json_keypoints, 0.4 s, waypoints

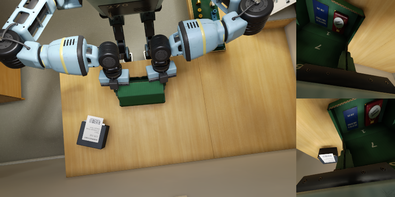R 491 -95 1041, 48 -3 -87, 11 99 2, 2. L 490 92 1041, 48 2 -88, -9 100 -3, 2. Base. Camera 635 16 1827, -13 1 -99, 14 99 0
{"right": {"points": [432.7, -91.0, 1145.7, 489.6, -106.2, 1040.5, 492.0, -84.0, 1041.0]}, "left": {"points": [432.2, 89.6, 1146.0, 488.7, 103.2, 1040.4, 490.8, 81.0, 1041.0]}, "base": [0.0, 0.0, 0.000]}

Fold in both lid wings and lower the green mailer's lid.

{"right": {"points": [417.6, -90.2, 1114.1, 494.0, -107.0, 1022.3, 496.8, -82.8, 1023.4]}, "left": {"points": [414.3, 87.9, 1114.8, 490.7, 101.9, 1022.5, 492.7, 77.6, 1023.7]}, "base": [-0.1, -0.1, 0.000]}
